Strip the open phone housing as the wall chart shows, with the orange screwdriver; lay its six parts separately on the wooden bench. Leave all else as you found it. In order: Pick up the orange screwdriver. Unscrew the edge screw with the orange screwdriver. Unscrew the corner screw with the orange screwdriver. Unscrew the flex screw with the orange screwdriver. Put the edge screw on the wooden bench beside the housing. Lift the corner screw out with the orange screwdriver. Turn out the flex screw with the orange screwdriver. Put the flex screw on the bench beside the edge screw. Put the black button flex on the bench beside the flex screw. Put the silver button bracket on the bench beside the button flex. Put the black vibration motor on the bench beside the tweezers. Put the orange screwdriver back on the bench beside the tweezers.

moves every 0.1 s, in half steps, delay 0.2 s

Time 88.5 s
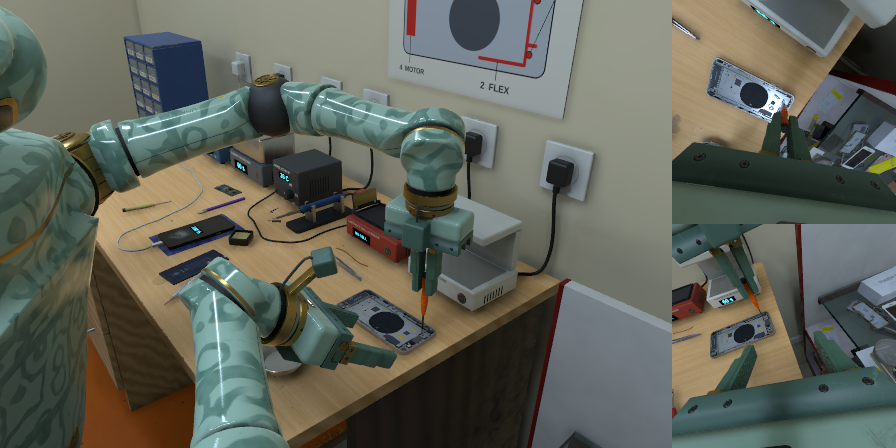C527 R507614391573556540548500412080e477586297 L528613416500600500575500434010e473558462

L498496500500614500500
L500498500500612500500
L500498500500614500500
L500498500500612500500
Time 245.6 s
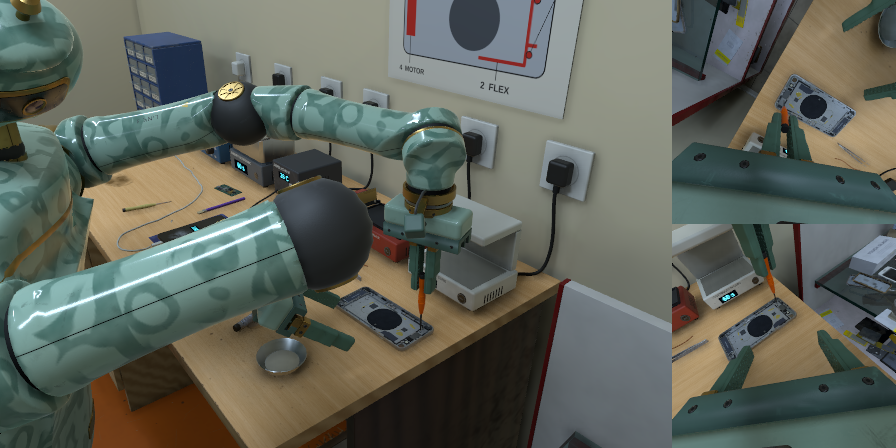C527 R498623410580557516519500402090e493556352 L528614418500600500411500546010e463557449

L498504500500386500500
L498504502500386500500
L500506502500386500500
L500504500500386500500
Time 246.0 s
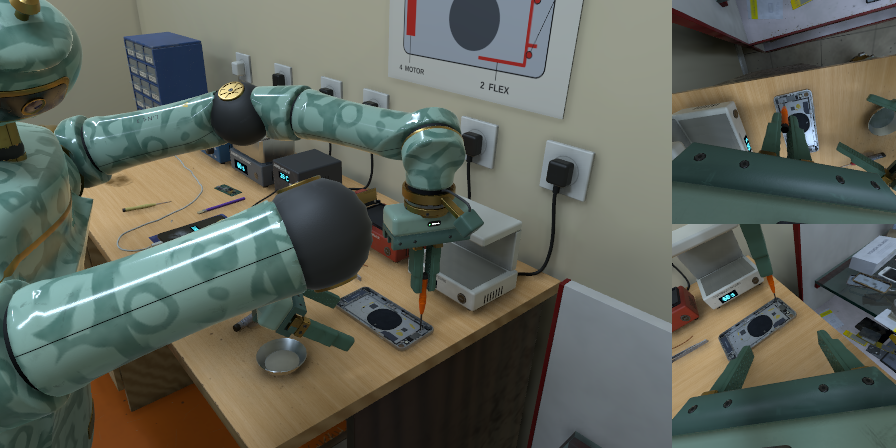C527 R498623410580557516519500402090e493556352 L528614418500600500406500466010e463557449

L498504500502386500500
L498504500500386500500
L500506500500386500500
L500504500500386500500
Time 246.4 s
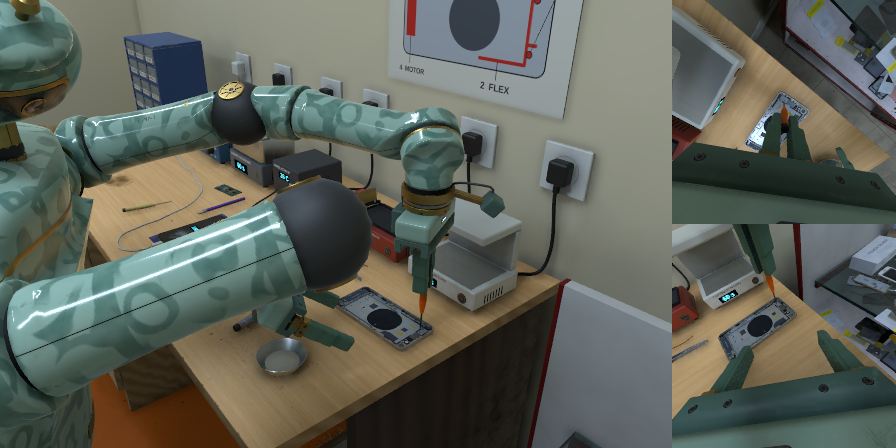C527 R498623410580557516519500402090e493556352 L527614418500600500462500408010e463557449

L500504500500386500500
L500504500500386500500
L498504498500386500500
L498504498500384500500
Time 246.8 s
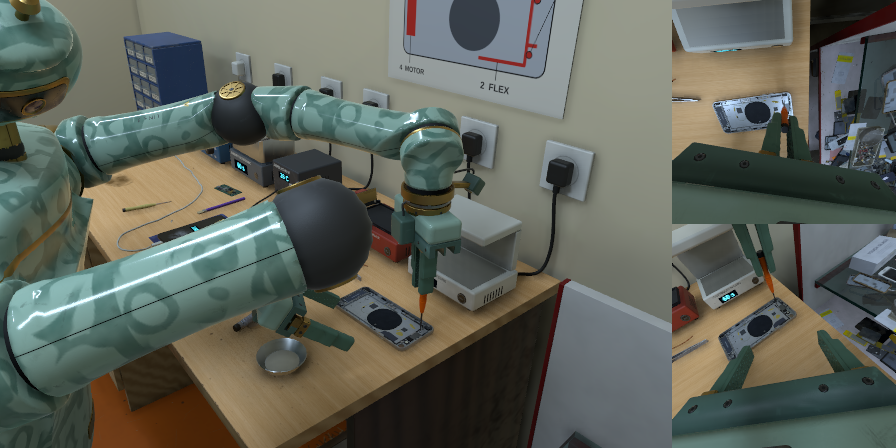C527 R498623410580557516519500402090e493556352 L528614418500600500541500409010e463557450

L500504498500386500500
L500502500498386502500
L500502500498386500500
L500502500500386500500
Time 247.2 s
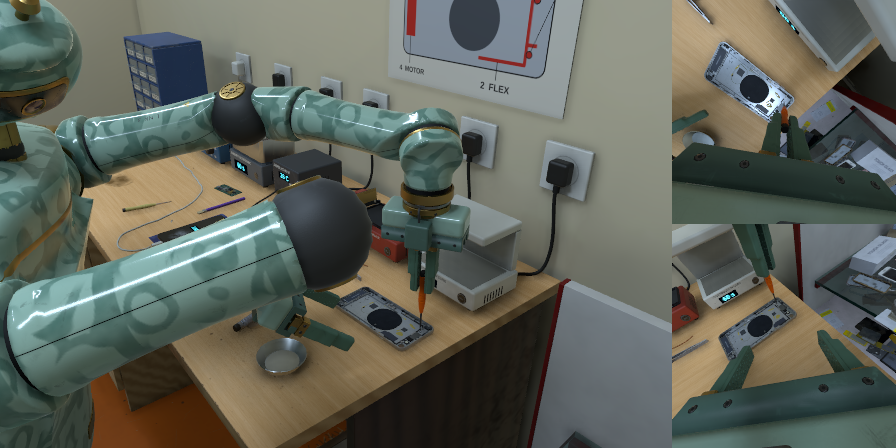C527 R498623410580557516519500402090e493556352 L527614417501600500595500469010e463558450

L500502500500386500500
L500502498500386500500
L500500500500386500500
L500502500498394500500
